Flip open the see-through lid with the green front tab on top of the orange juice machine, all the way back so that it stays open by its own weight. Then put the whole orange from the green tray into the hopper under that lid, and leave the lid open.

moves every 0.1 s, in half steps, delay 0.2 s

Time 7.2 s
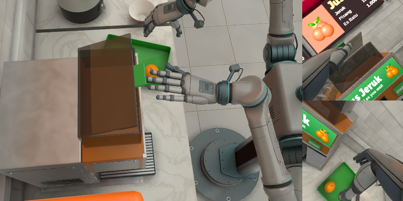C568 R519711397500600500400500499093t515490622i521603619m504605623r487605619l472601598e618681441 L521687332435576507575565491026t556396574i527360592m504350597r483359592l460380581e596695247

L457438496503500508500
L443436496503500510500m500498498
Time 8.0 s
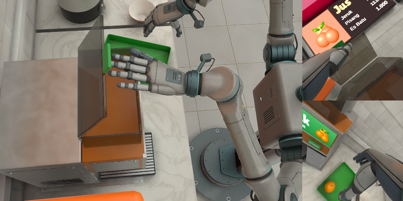C568 R519711397500600500400500500093t515490622i521603619m504605623r487605619l472601598e618681441 L494666331428569508568573492027t556396574i527360592m505349595r483359592l460380581e586693258

L411496493503500508500e470510543
L421502494501500506500m499502502e474510543
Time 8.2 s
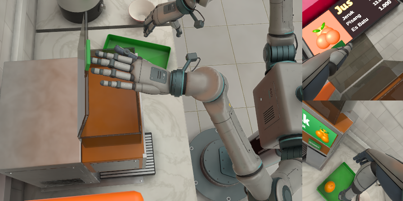C568 R519711397500600500400500500093t515490622i521603619m504605623r487605619l472601598e618681441 L484663330425566509565575492027t556397574i527360592m505349595r483359592l460380581e583694263

L437506496e477510536
L451506497e481510532
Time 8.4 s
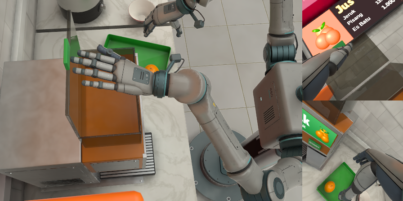C568 R519711397500600500400500499093t515490622i521603619m504605623r487605619l472601598e618681441 L476663329424564509563577492027t556397574i527360592m505349595r483359592l460380581e580695268

L461508496500500502500m500502502
L470506497m500502503
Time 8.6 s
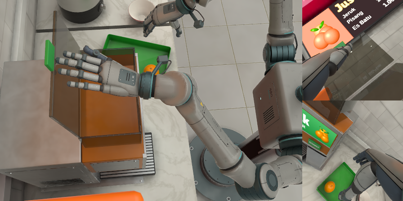C568 R519711397500600500400500499093t515490622i521603619m504605623r487605619l472601598e618681441 L467663329422562509562578492027t556396574i527360592m504349595r483359592l460380581e577696272

L482504498m500502502
hold
